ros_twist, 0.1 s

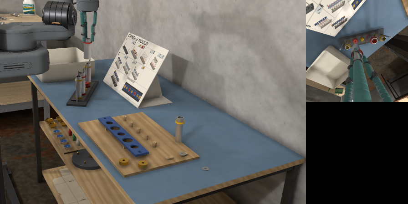R 466 370 268, 0 1 -100, -3 -100 -1, 34. Base. Camera -214 -1425 693, 48 80 -37, 87 -50 5

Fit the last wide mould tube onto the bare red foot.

twist: {linear: {x: 0.000, y: -0.003, z: -0.031}, angular: {x: 0.00, y: -0.04, z: 0.00}}
gripper: {position: 0.026}
cmd_vel: {linear: {x: 0.000, y: 0.000}, angular: {z: 0.00}}
